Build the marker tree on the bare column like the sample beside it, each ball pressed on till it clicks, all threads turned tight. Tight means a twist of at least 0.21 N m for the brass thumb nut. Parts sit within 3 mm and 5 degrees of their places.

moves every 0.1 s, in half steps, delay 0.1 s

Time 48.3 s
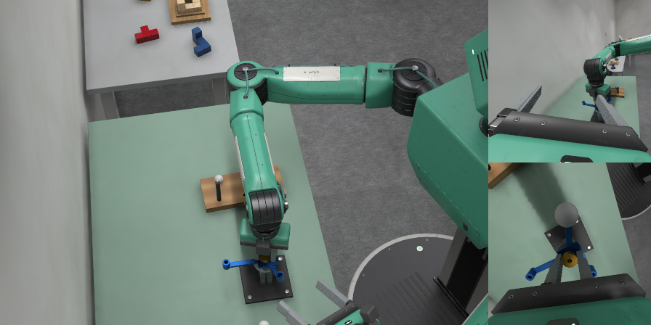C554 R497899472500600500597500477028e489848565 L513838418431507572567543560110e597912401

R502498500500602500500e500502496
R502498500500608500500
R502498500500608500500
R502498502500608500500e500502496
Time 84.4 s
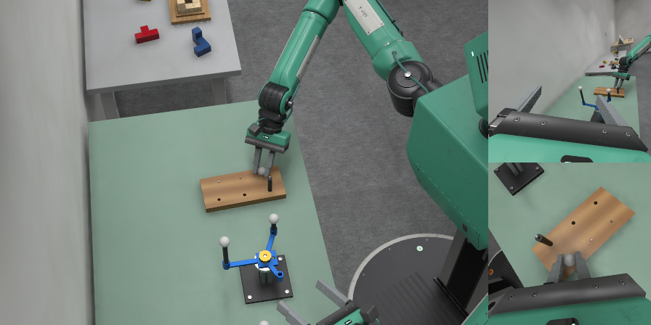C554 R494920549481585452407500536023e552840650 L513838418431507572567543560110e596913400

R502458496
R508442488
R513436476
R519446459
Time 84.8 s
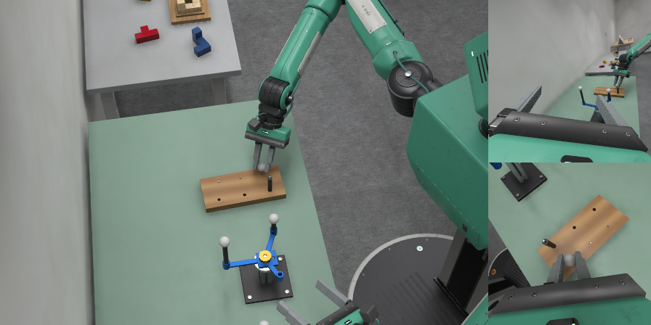C554 R495910548481585452407500536022e554839650 L513838418431507572567543560110e596913400

R524462447e465520485
R522478449
R517488463
R511494482
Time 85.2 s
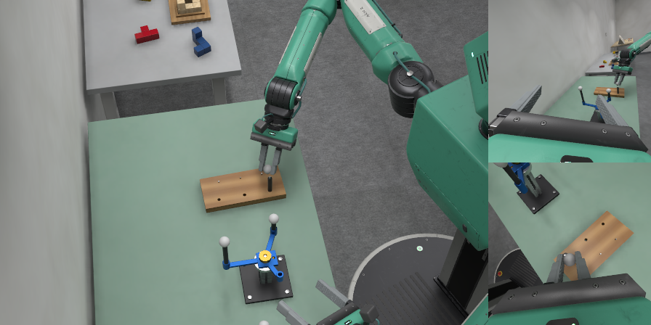C554 R499904537481585452407500536022e548842648 L513838418431507572567543560110e595913400

hold
hold
hold
hold
R500502498
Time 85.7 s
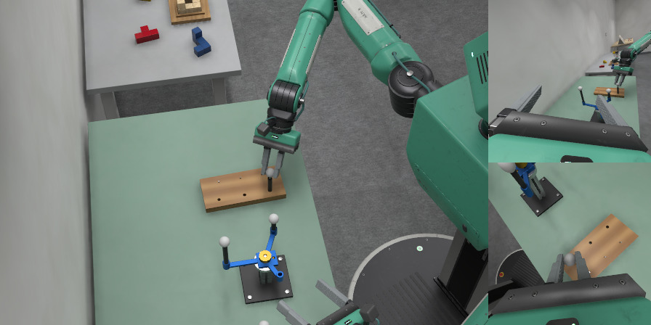C554 R500903536481585452407500536022e547842648 L513838418431507572567543560110e595913400

R498506500
R500508500
R502508500
R502508500
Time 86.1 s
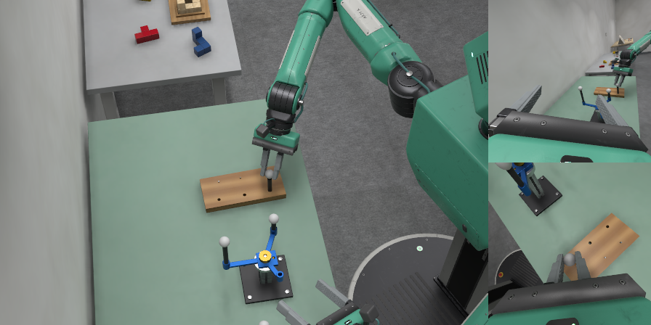C554 R499905536481585452407500536022e547842647 L513838418431507572567543560110e595913400

R502508500
R504508500
R502512500
R502516500
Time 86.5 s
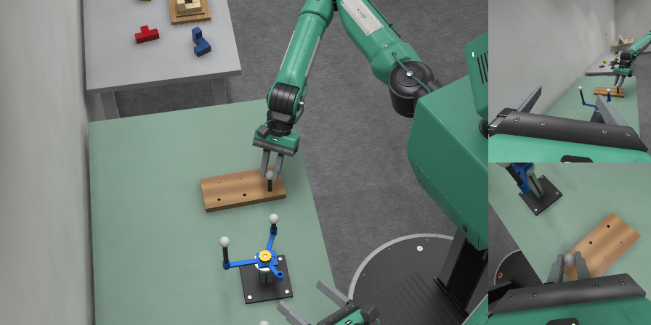C554 R500906536481585451407499536022e547842647 L513838418431507572567544560110e595913400

R500520500
R500500500500500500500
hold
R500500498502500500500
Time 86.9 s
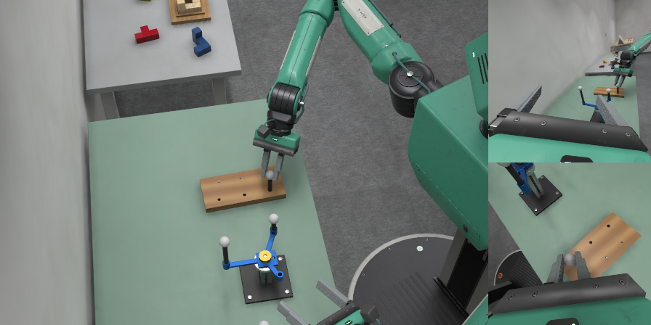C554 R499906536481585451407500536022e547842647 L513839418431507572567543560110e595913400

hold
hold
hold
R502480500
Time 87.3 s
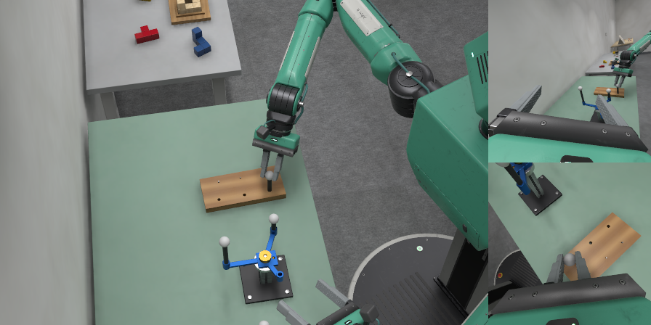C554 R499906536481585451407500536022e546842647 L513838418431507572567543560110e595913400

R502456500502500500500
R502428498
R502408494500502500500
R501398484500504500500
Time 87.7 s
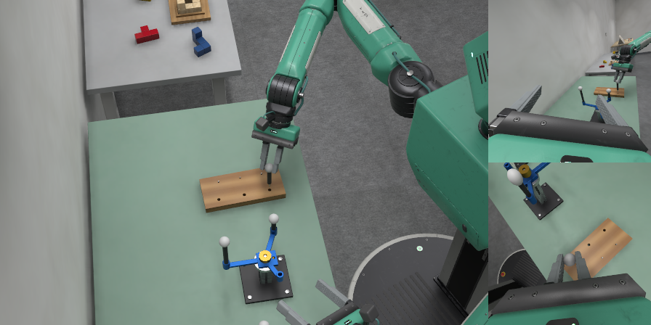C554 R499892536480585452407500537022e547842648 L513838418431507572567543560110e595913400

R503396472500506500500
R503400458500506502500
R504408444500508502500
R506420430500508500500
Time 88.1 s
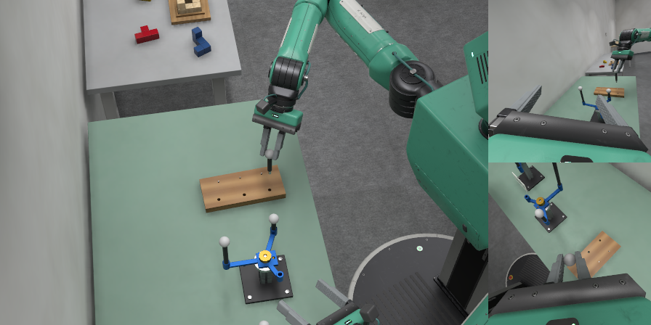C554 R500870527478585453409499542022e535843641 L513838418431507572567543560110e595913400

R507428420498508500500e395494420
R507440410498508502500e397486407
R509450404500508502500e398478397
R511460400500508502500e406478387
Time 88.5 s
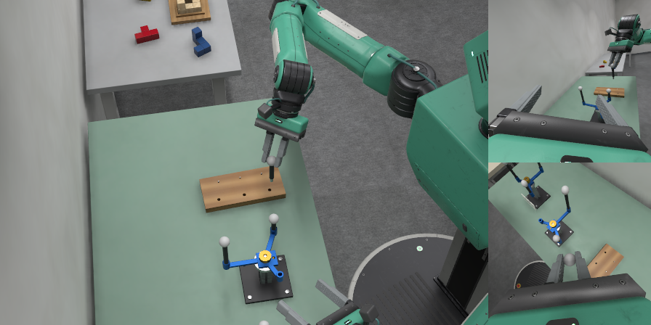C554 R501857508475585454412499547022e512841621 L513839418431507572567543560110e595913400

R510468396498508502500
R510476396498508500500
R510484396498508500500
R512496394498508502500
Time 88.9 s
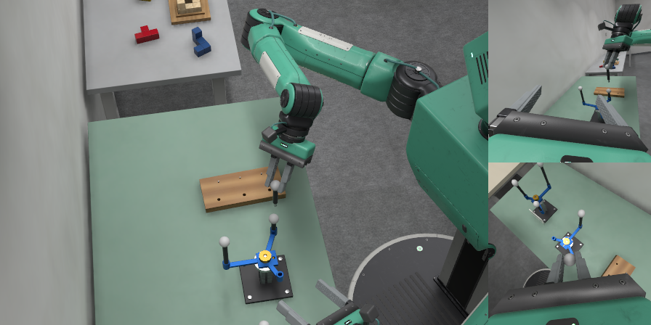C554 R503852485472585455415500553022e496836595 L513838418431507572567543560110e595913400

R512510396498508502500e464486383
R511532404498508502500e474496397
R509554418498508502500
R506576442498508502500
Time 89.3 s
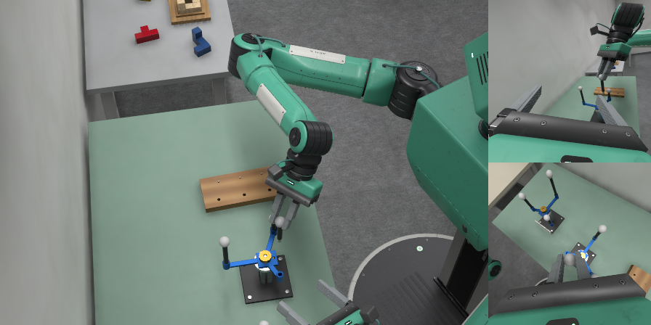C554 R505857466469584457418499557022e491834576 L513838417431507572567543560110e595913400

R505584466498506500500
R504572486
R504550498
R504524502
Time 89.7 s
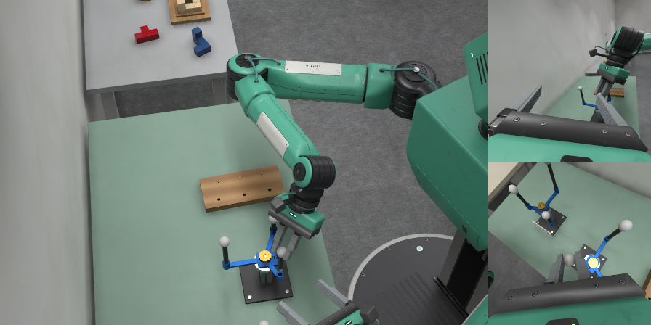C554 R505873458467584457420499560022e489842567 L513839418431507572567543560110e595913400

R502506502
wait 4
R502498502
hold
R502500502
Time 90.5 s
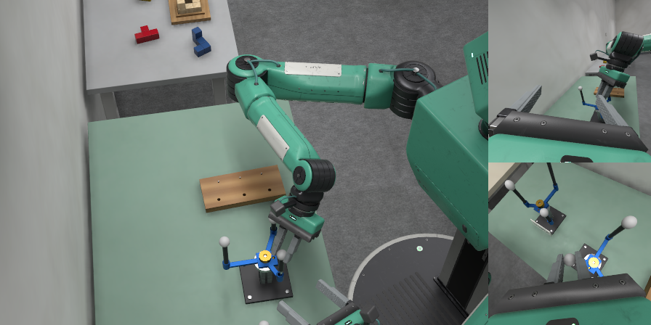C554 R505875459467584457420499560022e489844567 L513838418431507572567543560110e595913400

hold
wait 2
R500500500
R498504500
R498506500
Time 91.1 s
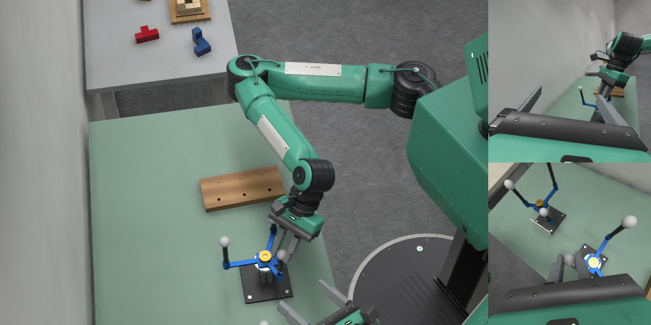C554 R505875459467584457420499560022e489845568 L513838418431507572567543560110e595913400

R500506500
R502506500
R502508500
R502510500
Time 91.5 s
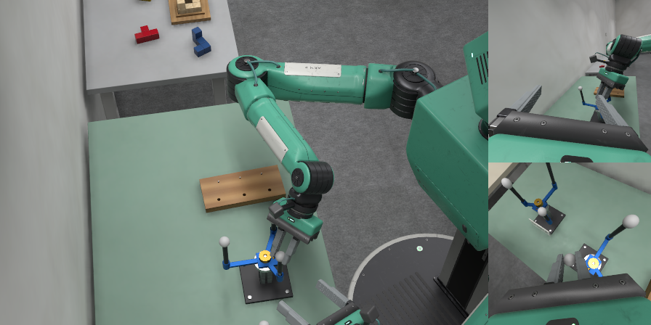C554 R505877458467584457420500560022e489846568 L513838418431507572567543560110e595913400

R502508500
R502508502
R502508502
R500508502
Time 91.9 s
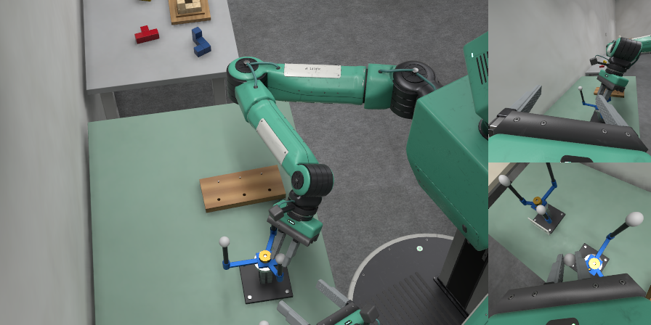C554 R504879458467584457420499560022e489847568 L513838418431507572567543560110e595913400

R500508500500500500520
hold
hold
hold
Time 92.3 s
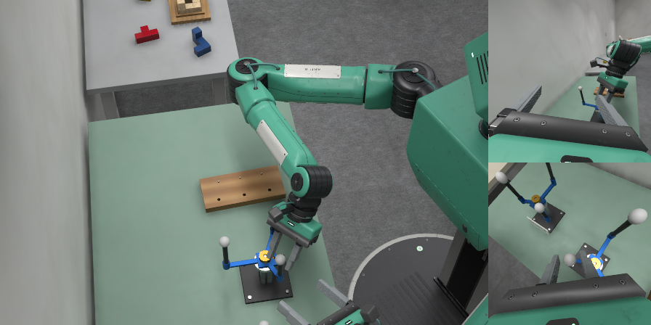C554 R504881458467584457420500560042e489848568 L513838418431507572567543560110e595913400

hold
hold
R502478502e498482502
R502454500500500500528
R500430498
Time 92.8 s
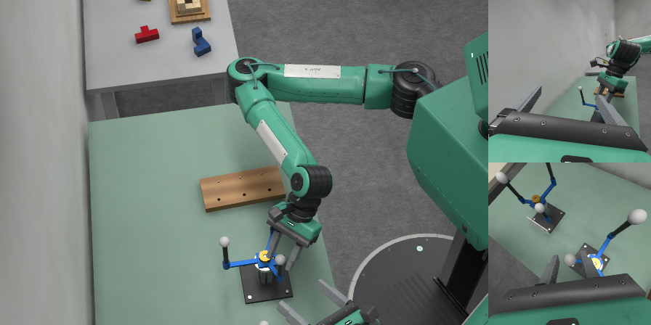C554 R504878459467584457420500560046e489844568 L513839418431507572567543560110e595914400

R496416496
R488418492
R484430489
R484448489
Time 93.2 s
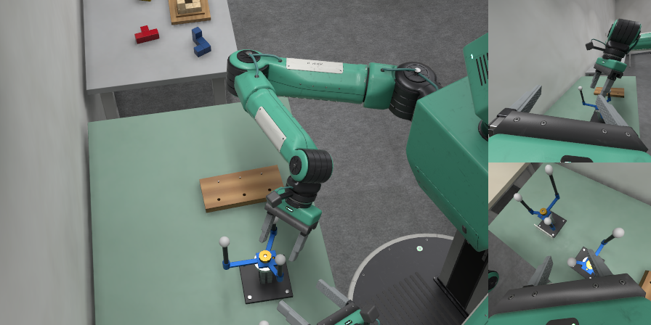C554 R503863458467584457420500560070e489838567 L513838418431507572567543560110e595914400

R490468492
R496484496
hold
hold
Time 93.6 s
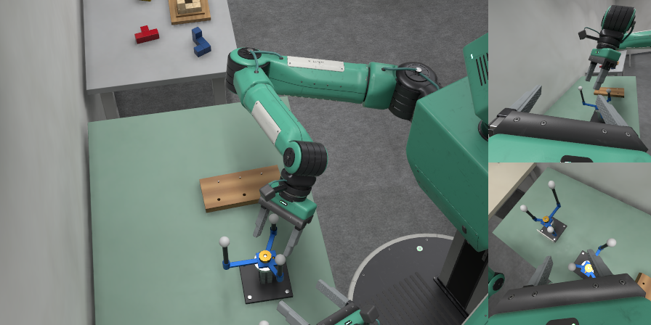C554 R500856456468584457420500560070e489834565 L513838418431507572567543560110e595914400

hold
hold
hold
hold
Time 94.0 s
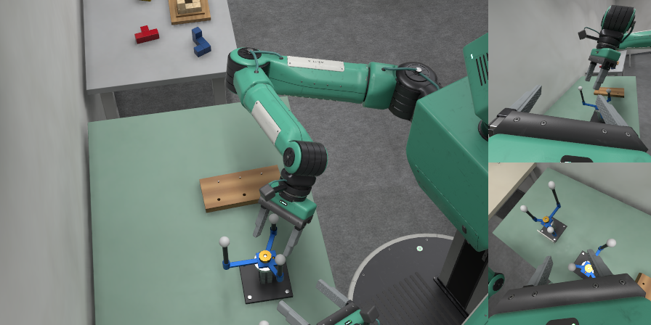C554 R500856456467584457420500560070e489834565 L513838418431507572567543560110e595914400

hold
hold
hold
hold
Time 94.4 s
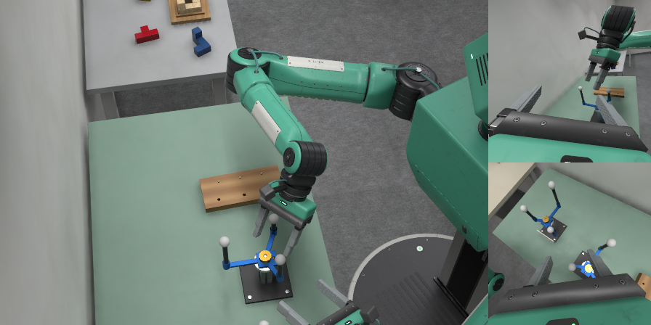C554 R500856456467584457420500560070e489834565 L513838418431507572567543560110e595914400

done
